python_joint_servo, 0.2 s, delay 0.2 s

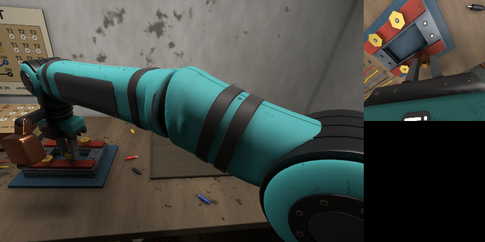R joints -63 25 71 0 83 -107, 451 751 96, 1 0 -100, -18 -98 0, 27. Camera 53 405 465, 87 6 -48, 11 -99 7
arm.servo_j([-1.093, 0.435, 1.247, -0.007, 1.450, -1.867])
arm.gripper.move(0.027)

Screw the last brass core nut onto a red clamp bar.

arm.servo_j([-1.094, 0.438, 1.272, -0.008, 1.423, -1.866])
arm.gripper.move(0.000)
